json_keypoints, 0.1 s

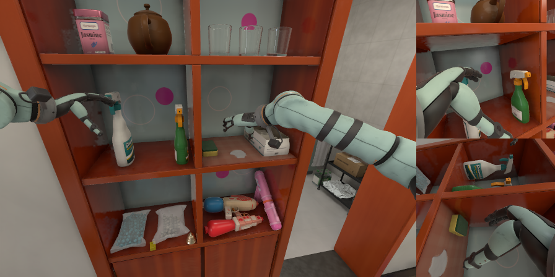R 620 -218 1341, 64 -10 -76, 45 85 27, 77, tips 12 -6 104, 18 84 105, 3 84 105. L 579 159 1428, 27 -72 -64, -91 2 -41, 81, tips 13 22 96, 18 -101 98, 4 -101 98. Head -10 22. Camera 94 -18 1557, 90 -17 -39, -18 -98 0
{"right": {"points": [542.9, -206.5, 1432.0, 598.5, -259.8, 1327.9, 642.0, -176.7, 1354.2], "thumb": [12.5, -5.6, 104.3], "index": [17.7, 84.3, 105.2], "middle": [3.4, 84.4, 105.2]}, "left": {"points": [546.3, 244.7, 1505.2, 532.8, 160.1, 1407.4, 624.7, 157.8, 1448.3], "thumb": [13.1, 22.2, 96.4], "index": [17.8, -100.6, 97.5], "middle": [3.6, -101.0, 98.2]}, "head": [-0.183, 0.385]}

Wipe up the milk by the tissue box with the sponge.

{"right": {"points": [557.8, -198.5, 1405.6, 627.6, -249.9, 1309.3, 658.6, -160.7, 1333.5], "thumb": [12.5, -5.5, 104.4], "index": [17.7, 85.2, 105.3], "middle": [3.4, 84.5, 105.6]}, "left": {"points": [545.7, 245.4, 1505.2, 532.1, 160.8, 1407.3, 624.0, 158.5, 1448.2], "thumb": [13.0, 22.3, 96.3], "index": [17.9, -100.6, 97.7], "middle": [3.3, -101.8, 97.8]}, "head": [-0.183, 0.383]}
